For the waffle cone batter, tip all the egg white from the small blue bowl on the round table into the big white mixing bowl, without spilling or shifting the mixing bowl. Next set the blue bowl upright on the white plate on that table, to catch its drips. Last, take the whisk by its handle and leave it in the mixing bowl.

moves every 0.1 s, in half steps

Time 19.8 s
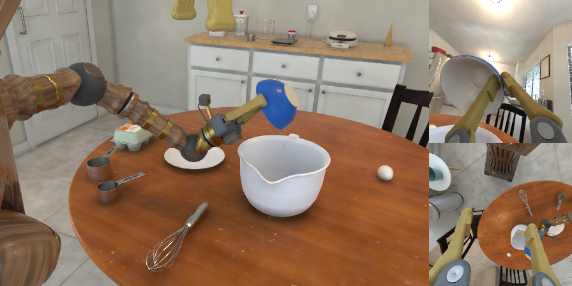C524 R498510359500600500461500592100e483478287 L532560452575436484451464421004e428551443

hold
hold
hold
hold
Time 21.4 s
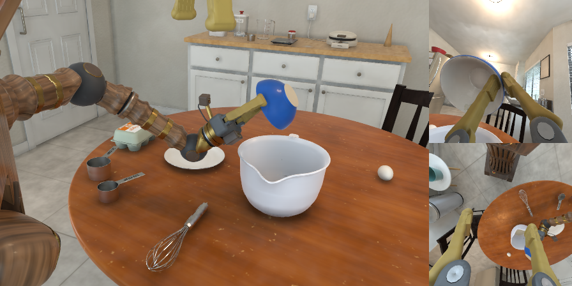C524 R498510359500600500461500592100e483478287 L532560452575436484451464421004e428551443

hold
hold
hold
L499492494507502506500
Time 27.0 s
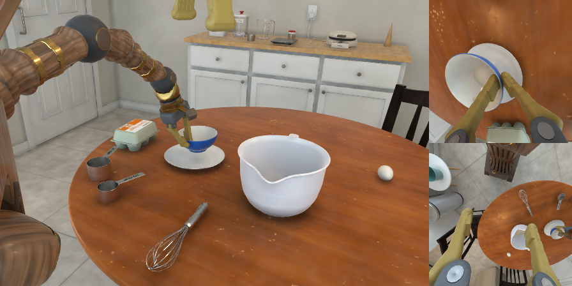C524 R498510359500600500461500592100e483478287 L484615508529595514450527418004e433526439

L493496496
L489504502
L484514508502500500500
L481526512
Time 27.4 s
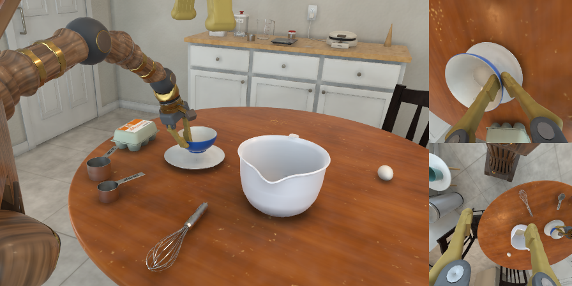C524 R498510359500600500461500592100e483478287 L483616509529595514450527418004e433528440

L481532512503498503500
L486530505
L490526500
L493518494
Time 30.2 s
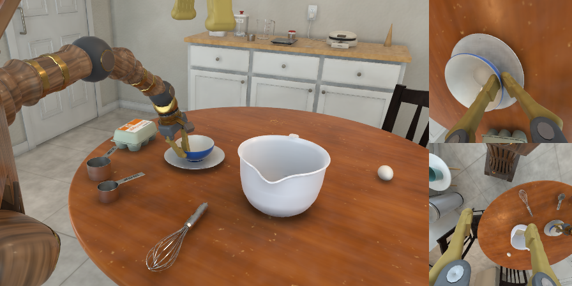C524 R498510359500600500461500592100e483478287 L481625512528595516450528418004e434537441

hold
L494494492502500500526
hold
hold
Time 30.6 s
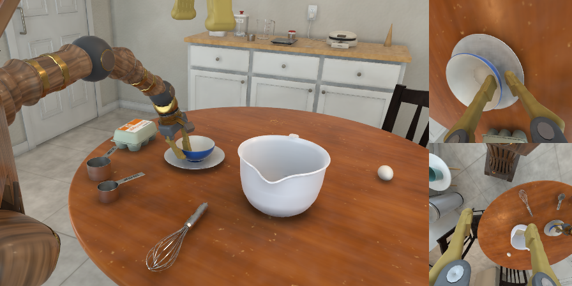C524 R498510359500600500461500592100e483478287 L481625512527595516450528418026e434537441

hold
hold
hold
L490478491498500500500
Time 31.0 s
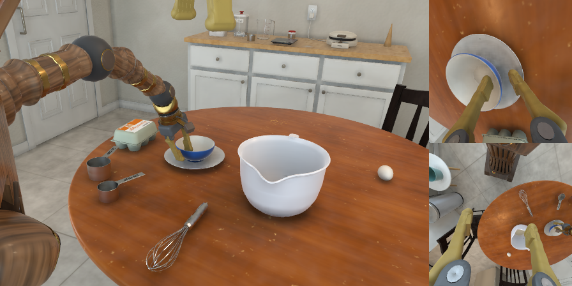C524 R498510359500600500461500592100e483478287 L481625512527595516450529418032e434537441

L488458489
L487434478500506502500
L488422462501514504500
L497432442503526507500
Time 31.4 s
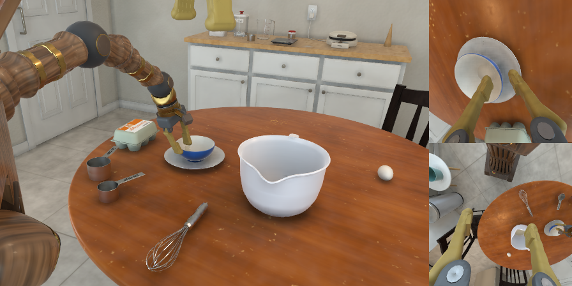C524 R498510359500600500461500592100e483478287 L481619510528595515449528419032e432527440

L505454425504536509500
L513476419504544511500
L515486419501546513500
L516492424501546513500
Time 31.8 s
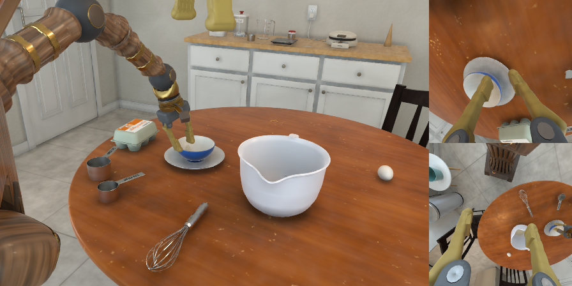C524 R498510359500600500461500592100e483478287 L483612497525596511429526435032e432515436

L516494426501546513503
L515496428501546513500
L515496429501548513504
L514498431501546513500
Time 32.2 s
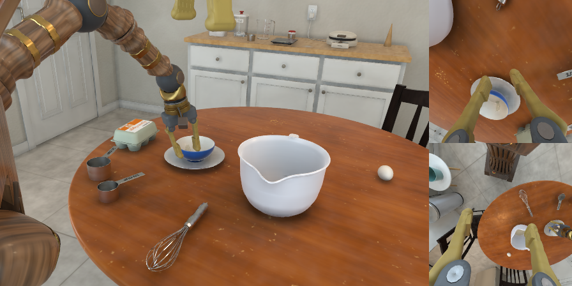C524 R498510359500600500461500592100e483478287 L486611485520598505412520457038e435510432

L514500433502546511503
L516502434502546511500
L516502432502546511504
L514504431501546513500
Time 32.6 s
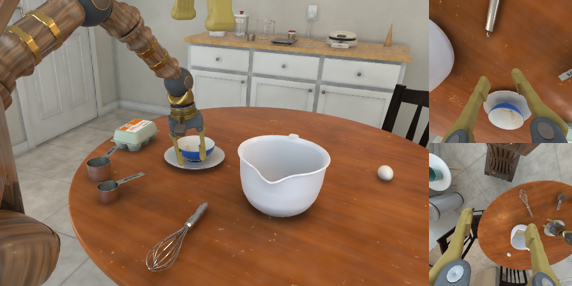C524 R498510359500600500461500592100e483478287 L490612474514599502403514483045e438507429

L514506431501546513500
L515508429501546513500
L515512428502546511503
L518516424502546511500
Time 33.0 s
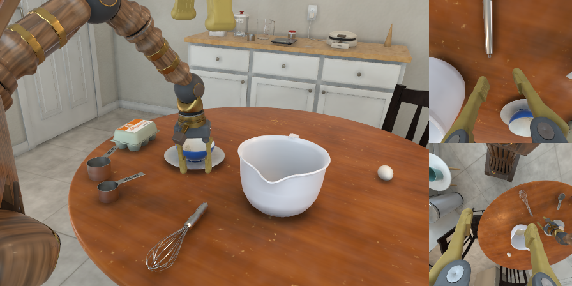C524 R498510359500600500461500592100e483478287 L493613462507600499401507510048e443505424

L518520424502544511500
L515528436502538511500
L511532451503530507500
L503526470501518504500
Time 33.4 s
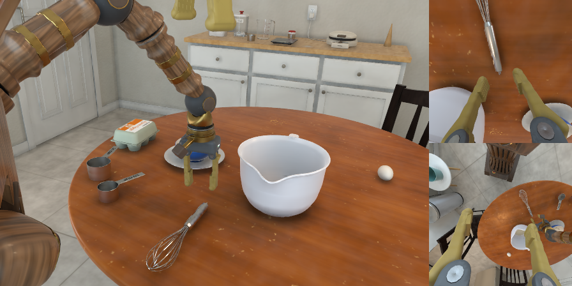C524 R498510359500600500461500592100e483478287 L496618451501600500406501533048e450506420

hold
hold
hold
hold
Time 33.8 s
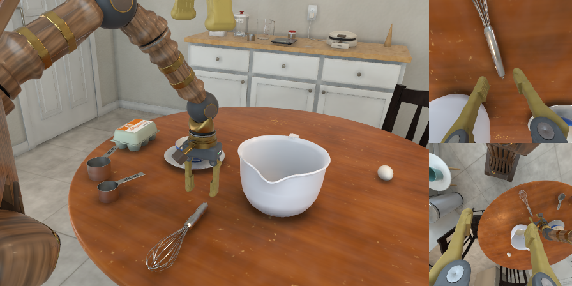C524 R498510359500600500461500592100e483478287 L497620449500600500407500536048e451507419

hold
hold
hold
L496498501
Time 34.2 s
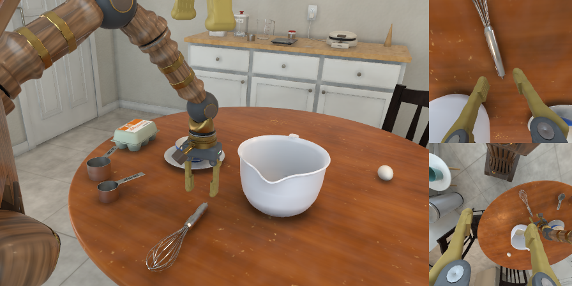C524 R498510359500600500461500592100e483478287 L497620449500600500407500536048e451507419

hold
hold
hold
hold
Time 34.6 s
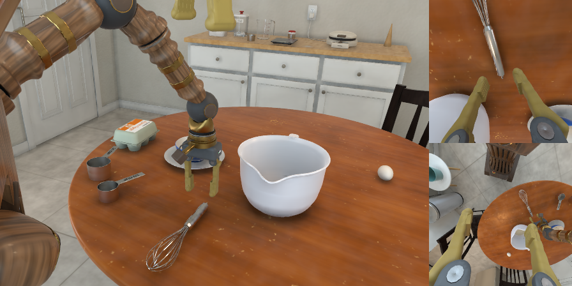C524 R498510359500600500461500592100e483478287 L497620450500600500407500536048e451507419

L497522493500502500500
L501546488500504500500
L501566488
L500568490
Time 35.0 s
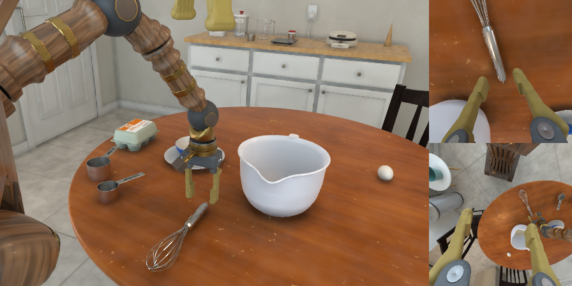C524 R498510359500600500461500592100e483478287 L497626449500600499407500538048e453511420

L497558493502502500500
L497540495
L497522497
hold
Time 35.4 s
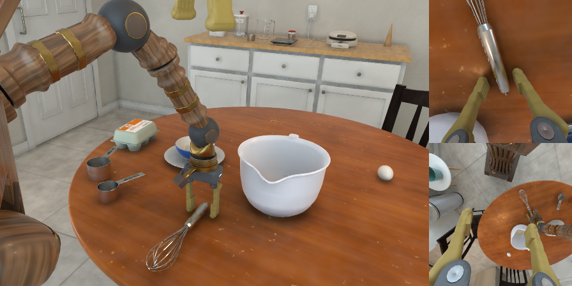C524 R498510359500600500461500592100e483478287 L497635448500600500408500538048e457517421

hold
L496498499500500498460
L496498499500500498460
L496496499500500500460
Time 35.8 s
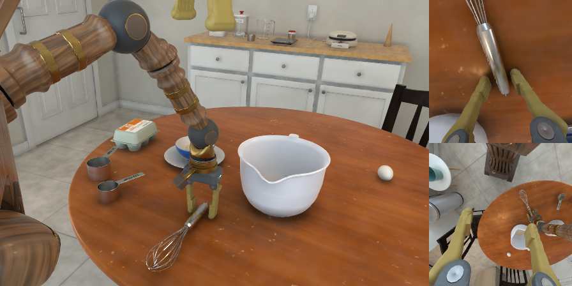C524 R498510359500600500461500592100e483478287 L497635448500600500408500538031e456518421

L496496499500500500469
hold
hold
hold
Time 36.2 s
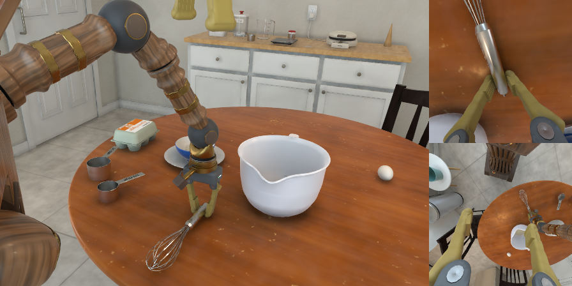C524 R498510359500600500461500592100e483478287 L497635448500600500408500538019e456518421

L497498497
hold
hold
hold
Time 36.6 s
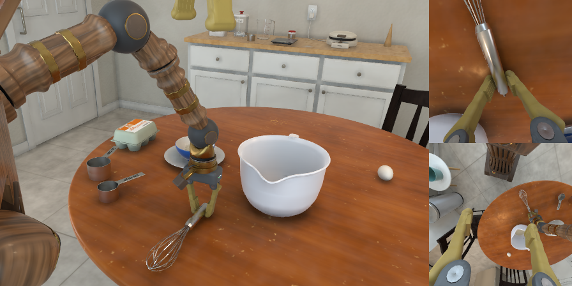C524 R498510359500600500461500592100e483478287 L497635448500600500408500538019e456518421

L496476499
L498452501e498498501
L501424504
L504406509
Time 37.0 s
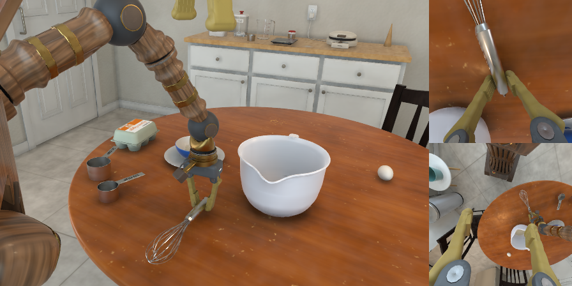C524 R498510359500600500461500592100e483478287 L498629448500600500408500538019e454513421

L508396516502498499500
L511392521505496497500
L512392526510496494500
L512398527512494495500
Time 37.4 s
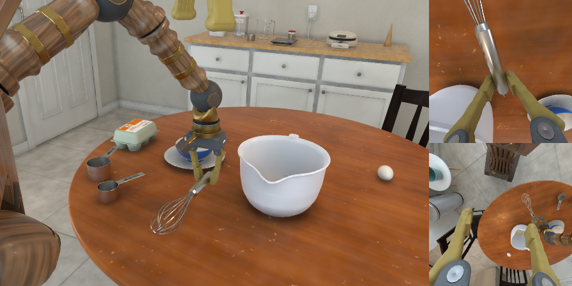C524 R498510359500600500461500592100e483478287 L500611452502600503407501537019e449503418

L507428522509496496500
hold
hold
hold
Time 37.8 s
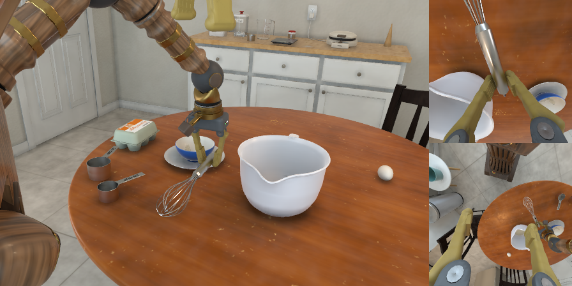C524 R498510359500600500461500592100e483478287 L501603455504600507406501535019e447498415

hold
hold
hold
hold
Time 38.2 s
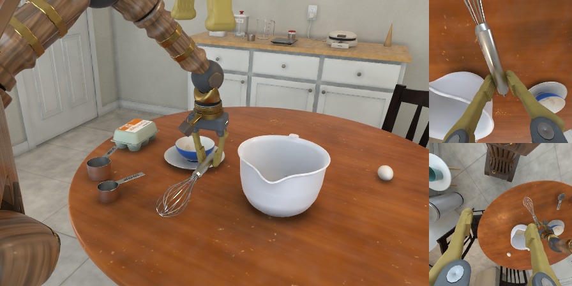C524 R498510359500600500461500592100e483478287 L501603455504600507406501535019e447498415

L497498497
hold
L497498497
hold
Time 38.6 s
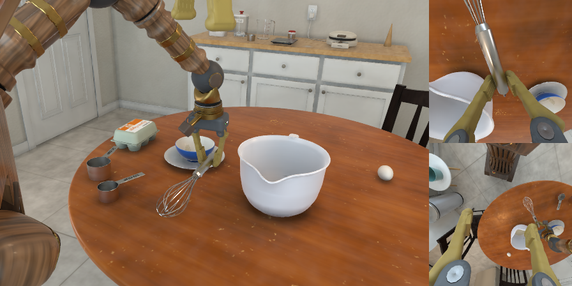C524 R498510359500600500461500592100e483478287 L501603455504600507406501535019e447498415

hold
L502474509505498497500
L508446520508496494500
L518414535514492491500
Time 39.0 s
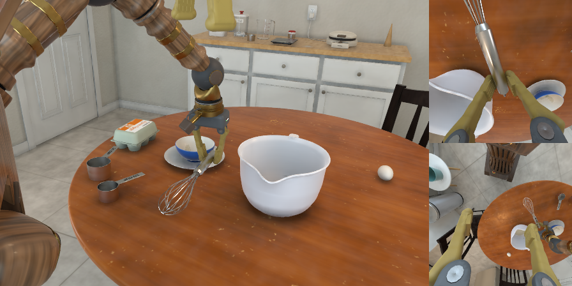C524 R498510359500600500461500592100e483478287 L502600456505599509406502535019e447497414

L524396547519490490500
L532386555522488487500
L535384562524486485500
L540386567526486484500
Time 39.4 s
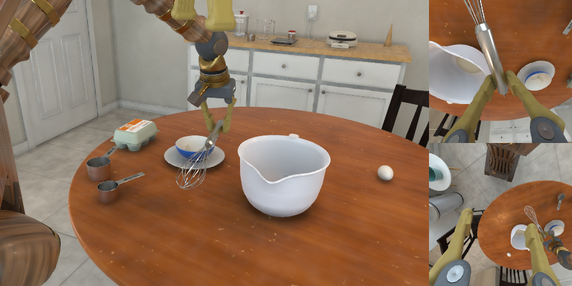C524 R498510359500600500461500592100e483478287 L508582465511597520404505528019e445491410

L543390572528486484500
L550396576531484483500
L555404579531484481500
L565418583533482481500
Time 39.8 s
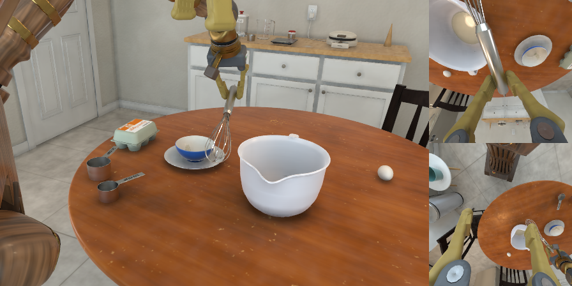C524 R498510359500600500461500592100e483478287 L516564478518591538403510521019e448491407

L570436586534482479500
L576470580534482479500
L574504569534484479500
L567548549533484481500
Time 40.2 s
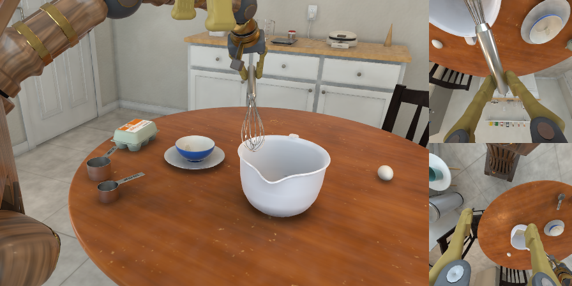C524 R498510359500600500461500592100e483478287 L530557493522580556402518513019e458504409

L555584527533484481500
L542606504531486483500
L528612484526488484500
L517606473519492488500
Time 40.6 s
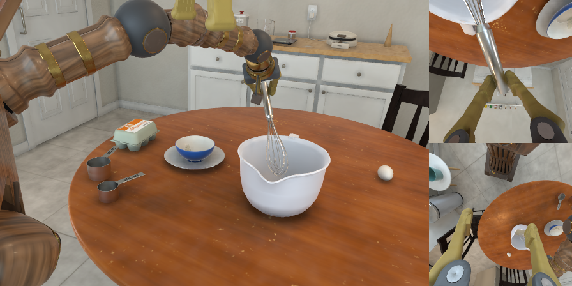C524 R498510359500600500461500592100e483478287 L539569498523568570403525508019e468518406

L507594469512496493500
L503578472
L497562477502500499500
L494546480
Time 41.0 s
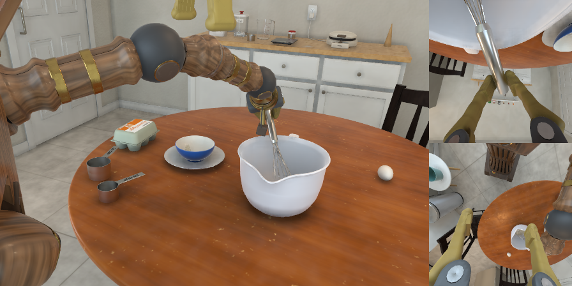C524 R498510359500600500461500592100e483478287 L542586494524561575405529507019e474526400

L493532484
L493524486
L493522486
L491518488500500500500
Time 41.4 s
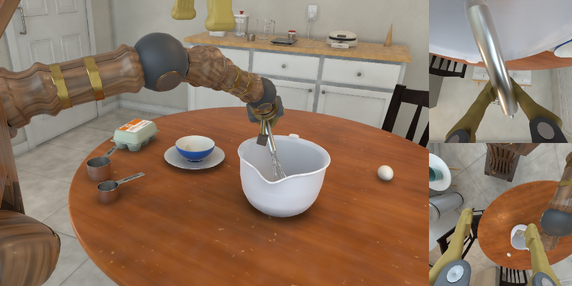C524 R498510359500600500461500592100e483478287 L542590493524561576405529508000e475529399

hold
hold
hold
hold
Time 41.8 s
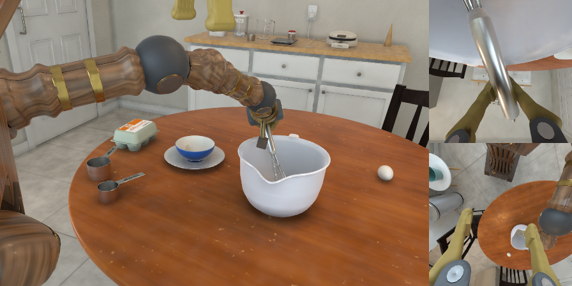C524 R498510359500600500461500592100e483478287 L542592492524561576405529507000e476529398

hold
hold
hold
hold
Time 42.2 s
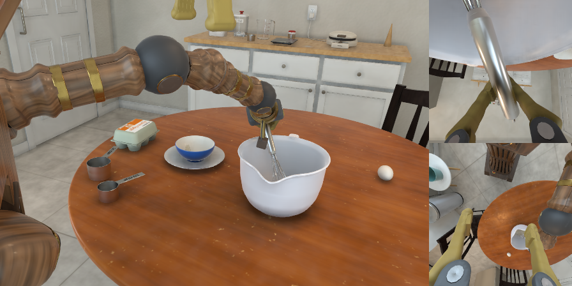C524 R498510359500600500461500592100e483478287 L542592492524561576405529507000e476529398

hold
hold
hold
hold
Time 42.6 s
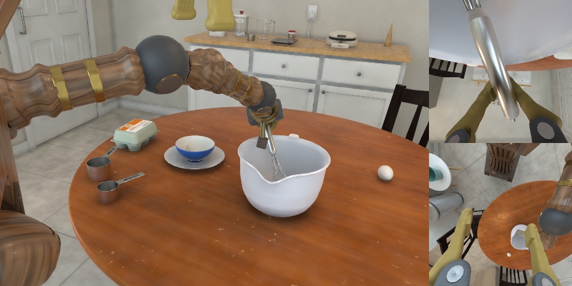C524 R498510359500600500461500592100e483478287 L542592492524561576405529507000e476529398

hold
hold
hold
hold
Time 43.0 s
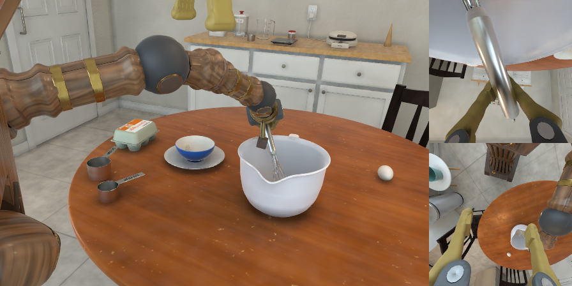C524 R498510359500600500461500592100e483478287 L542592492524561576405529507000e476529398

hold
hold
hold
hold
